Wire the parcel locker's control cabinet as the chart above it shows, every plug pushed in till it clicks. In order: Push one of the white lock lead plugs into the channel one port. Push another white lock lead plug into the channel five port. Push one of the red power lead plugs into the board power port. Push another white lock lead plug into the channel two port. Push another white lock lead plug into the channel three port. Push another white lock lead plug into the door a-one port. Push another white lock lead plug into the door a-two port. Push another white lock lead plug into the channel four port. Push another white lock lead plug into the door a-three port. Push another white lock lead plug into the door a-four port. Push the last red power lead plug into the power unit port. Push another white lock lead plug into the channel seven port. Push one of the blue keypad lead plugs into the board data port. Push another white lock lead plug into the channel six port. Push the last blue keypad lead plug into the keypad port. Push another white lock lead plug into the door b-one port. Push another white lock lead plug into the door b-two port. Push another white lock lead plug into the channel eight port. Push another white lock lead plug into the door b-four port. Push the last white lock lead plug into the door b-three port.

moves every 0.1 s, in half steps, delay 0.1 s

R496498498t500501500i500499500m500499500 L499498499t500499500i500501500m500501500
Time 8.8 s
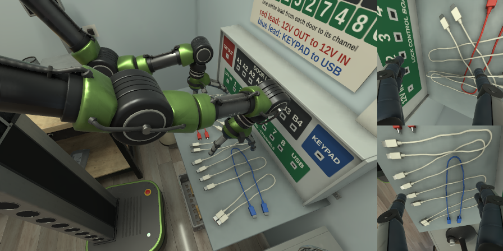C550 R531636340500600500599500516126t500425646i512574647m488574647e474551309 L518635409547588508413548486126t500575645i512426647m488426647e422581393

R503496500502500496500t500509500i500491500m500491500 L496496498502500496500t500491500i500509500m500509500
R513494505505500490500t500512500i500488500m500488500 L492490497502500490500t500488500i500512500m500512500
R529488508511500476500t500511500i500489500m500489500 L468482492501498483500t500489500i500511500m500511500
R546480511517500462500t500510499i500490499m500490499 L435470487501494477500t500489500i500511500m500511500
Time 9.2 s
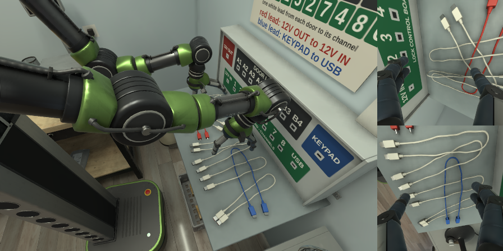C550 R533635341503600501599497516112t500435646i512564647m488564647e474552309 L518635409550586508415550486113t500566646i512436647m488436647e421581393

R549474506523496448500t500511500i500489500m500489500 L393464477498486477500t500489500i500511500m500511500
R541470497525488436500t500511500i500489500m500489500 L358462469495478477500t500489500i500511500m500511500
R511470476522478433500t500512500i500488500m500488500 L336466462489470480500t500489500i500511500m500511500
R470470454515468437500t500511500i500489500m500489500 L324472459484462483500t500489500i500511500m500511500
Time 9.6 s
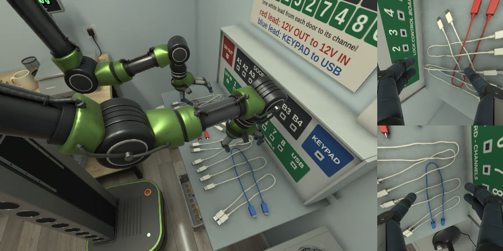C550 R541632342529595513593469518088t500447646i512552647m488552647e465563304 L502629406559580511423560479088t500553646i512448647m488448647e402586390

R429472430505456441500t500511500i500489500m500489500 L322478456479456487500t500489500i500511500m500511500
R394474410496446440500t500511500i500488500m500488500 L320484455473450492500t500489500i500512500m500512500
R369478396483436441500t500512500i500488500m500488500 L333490457472450496500t500489500i500512500m500512500
R349480386475430444500t500512500i500488500m500488500 L350494460473452501500t500488500i500512500m500512500
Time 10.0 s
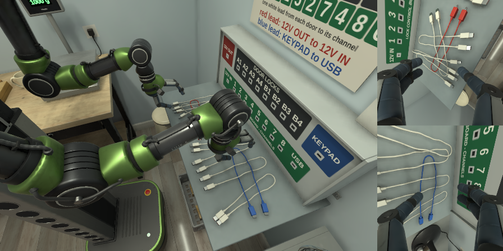C550 R532628332553580526572441536061t500460646i512538647m488538647e440580293 L475626399561577517435561455062t500540646i512461647m488461647e371585385

R339482385465428451500t500512500i500488500m500488500 L382498468477462502500t500488500i500512500m500512500
R334484385456428459500t500513500i500488500m500488500 L416500475481472504500t500487500i500513500m500513500
R334486387449428469500t500505499i500496499m500496499 L450502484489482502500t500495499i500504499m500504499
R332490389443430477500t500515495i500488497m500488497 L473502492t500485495i500512497m500512497
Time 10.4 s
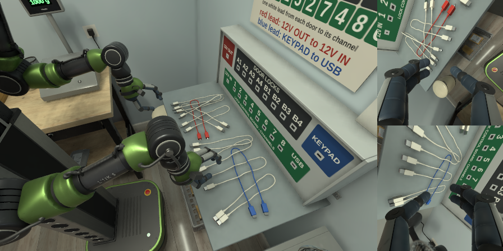C550 R507625315561571535535436568033t500475646i512525647m488525647e404587278 L457626394557580519446554435034t500526646i512475647m488475647e351579381

R335492389438432487500t500503499i500498499m500498499 Lt500497499i500503499m500503499
R335492389437432494500t500513496i500490498m500490498 Lt500486496i500511498m500511498
R336492390435434501500t500497502i500500501m500500501 Lt500502502i500500501m500500501
R336492390436438508500t500505499i500495499m500495499 Lt500494498i500505499m500505499
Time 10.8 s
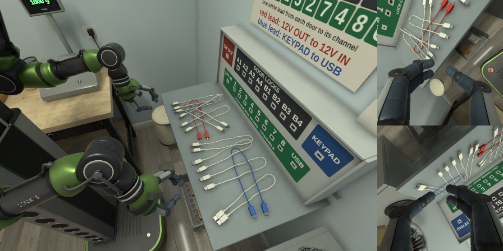C550 R482623298554577533500461592017t500484643i512518645m488518645e374580266 L454626394556581520447552433016t500516643i512483645m488483645e348577381

R349494398439444514500t500494503i500503502m500503502 Lt500506503i500497502m500497502
R367494408446452515500 Li500497501m500497501
R396494427456462514500
R427496445467474512500
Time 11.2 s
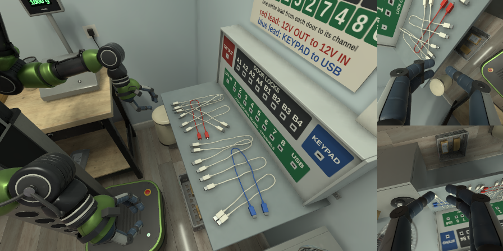C550 R458623282540589521472490596022t500480645i512519647m488519647e352566259 L454626394556581520447553433021t500520645i512481646m488481646e348577381

R456496465480484508500 Lt500501500
hold
hold
hold
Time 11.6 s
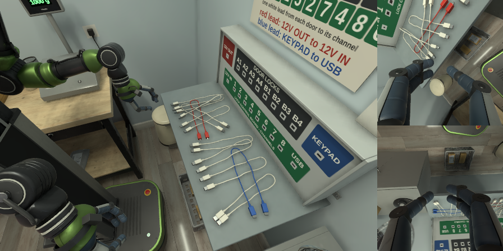C550 R450622276534593514464499593023t500479646i512520647m488520647e344559258 L454626394556581520447553433024t500521646i512480646m488480646e348577381

hold
hold
B505500504
B517500514
B533500526
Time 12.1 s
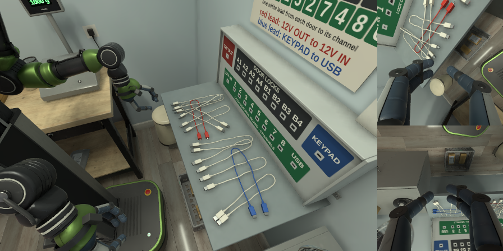C550 R451622276534593514463500593023t500479646i512520647m488520647e344559258 L454626395556581520448553433024t500521646i512480646m488480646e348577381

R511504503499500501500 B544500535
B549501538
L511502503499500501500 B545501535
B533500526
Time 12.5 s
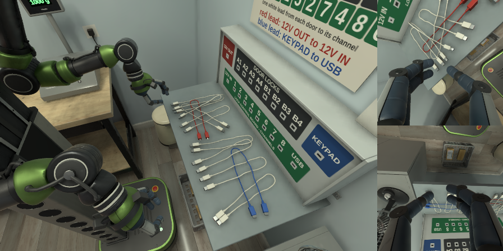C550 R476622288532593517454500589023t500479646i512520647m488520647e368560258 L467626406553581526455552428024t500521646i512480646m488480646e361577381

B516500513
hold
hold
hold
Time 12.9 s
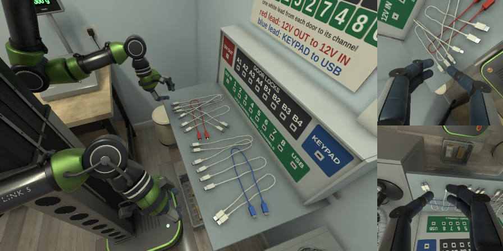C550 R482622292532593518451500587023t500479646i512520647m488520647e380558258 L469626410552581527458552426024t500521646i512480646m488480646e365576381

hold
hold
hold
R504500502
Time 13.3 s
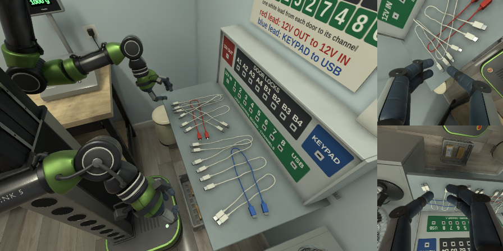C550 R482622292532593518451500587023t500479646i512520647m488520647e380559258 L470626410552581527458552426024t500521646i512480646m488480646e366577381

hold
hold
hold
hold
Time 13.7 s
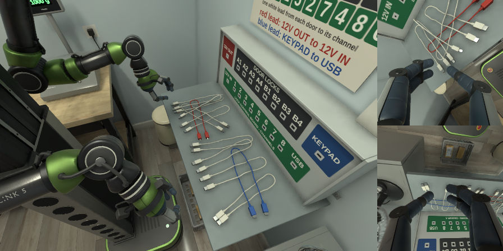C550 R482622292532593518451500587023t500479646i512520647m488520647e380559258 L469626410552581527458552426024t500521646i512480646m488480646e366577381

hold
hold
L513504499496492501500
L523510495490480501500
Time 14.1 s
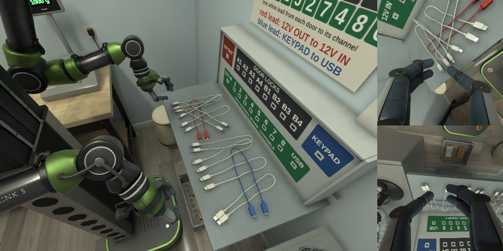C550 R483622292532593518451500587023t500479646i512520647m488520647e380559258 L470626410552581527458552425024t500521646i512480646m488480646e367577382

L537522493477454505500
L547534492466428510500
L555548492453404520500
L558556492444386528500
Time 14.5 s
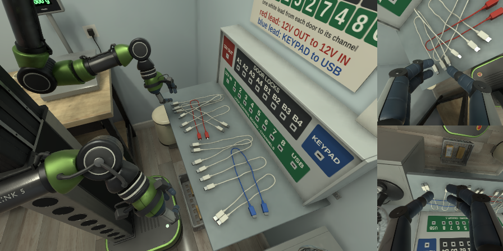C550 R482622292532593518451500587023t500479646i512520647m488520647e380559258 L475630409542586529477541412024t500521646i512480646m488480646e372580384

L557562493438378536500
L550566494436378543500
L543568496439392546500
L535566497446410545500
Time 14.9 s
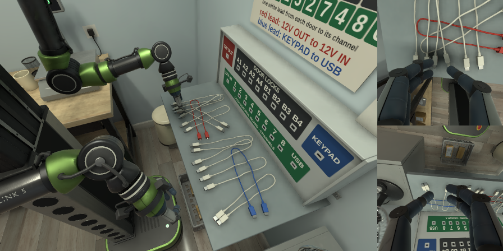C550 R483622292532593518451500587023t500479646i512520647m488520647e380559258 L483640408508598515533512407024t500521646i512480646m488480646e388585389

L526560498461438537500
L516550499475464529500
L508532500
L503516500494494508500
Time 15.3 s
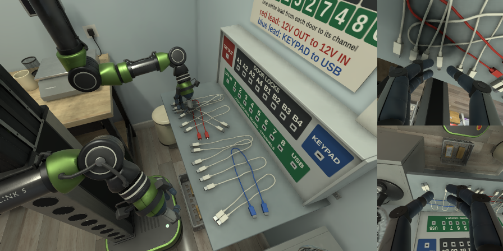C550 R483622292532593518451500587023t500479646i512520647m488520647e380559258 L486650407486599493561503421024t500521646i512480646m488480646e402587393

hold
hold
hold
hold
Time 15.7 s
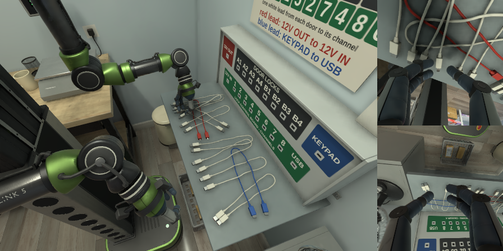C550 R483622292532593518451500587023t500479646i512520647m488520647e380559258 L487651407484598491563503422024t500521646i512480646m488480646e405587394

hold
R500506500
R500512500e500512500 Le497512500
R500520500e500522500 L500498500e496522498
R497528500e499532499 Le496532498
R497534500e499536499 Le496538498
